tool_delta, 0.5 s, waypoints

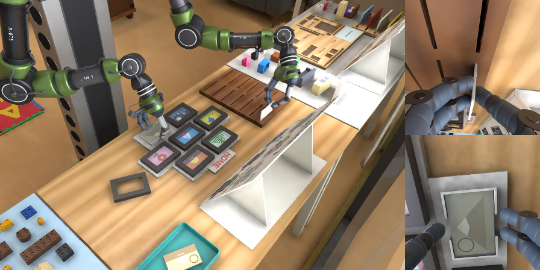R -138 803 818, -1 100 1, -76 -1 64, 61, tips 0 -40 146, 12 39 147, -12 39 147. L 284 786 955, -37 82 -43, 76 0 -65, 0, tips 0 8 144, 12 -5 146, -12 -6 146. Base. Camera 839, 2 71 71, 100 -4 0

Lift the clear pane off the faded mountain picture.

R500500500500500500465t500529497i500501500m500461492 L500500500500500500500t500466476i500529482m500529481 B500500500
